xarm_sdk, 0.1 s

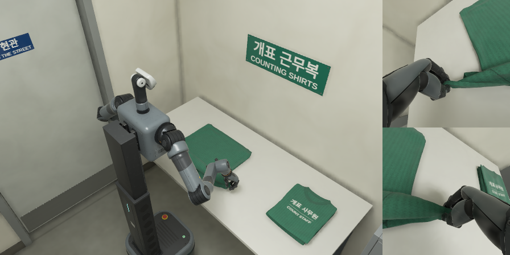R 374 -334 72, -25 11 -96, 86 -42 -27, 1, tips 16 40 123, 24 57 125, 6 59 125, -13 51 121. L 379 348 74, -25 -9 -96, -91 -33 26, 0, tips 16 -45 121, 25 -59 124, 6 -57 122, -13 -56 121. Base. Camera -599 -1172 1668, 48 58 -65, 75 -66 -4
right.set_servo_cartesian([373.9, -334.5, 71.8, -164.1, 0.5, 64.0])
right.set_gripper_position(12)
right.move_thumb(15.7, 40.4, 122.6)
right.move_index(24.4, 57.3, 124.8)
right.move_middle(5.6, 59.1, 125.0)
right.move_ring(-12.9, 51.2, 121.1)
left.set_servo_cartesian([379.2, 348.4, 74.2, 164.6, 0.1, -70.1])
left.set_gripper_position(0)
left.move_thumb(16.0, -44.6, 120.5)
left.move_index(24.6, -58.9, 123.7)
left.move_middle(5.6, -56.9, 122.3)
left.move_ring(-13.4, -55.7, 120.8)
base.move(0.0, 0.0, 0.0)

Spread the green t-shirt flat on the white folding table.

right.set_servo_cartesian([393.4, -334.7, 71.5, -166.3, 0.5, 63.9])
right.set_gripper_position(0)
right.move_thumb(20.1, 67.2, 109.6)
right.move_index(22.5, 39.5, 117.0)
right.move_middle(5.6, 50.2, 120.7)
right.move_ring(-13.0, 51.2, 121.1)
left.set_servo_cartesian([399.7, 348.7, 74.9, 166.9, 0.4, -70.1])
left.move_thumb(20.7, -63.9, 110.8)
left.move_index(23.6, -43.9, 117.7)
left.move_middle(5.6, -53.2, 120.7)
left.move_ring(-13.5, -55.7, 120.9)
base.move(0.1, 0.0, 0.0)
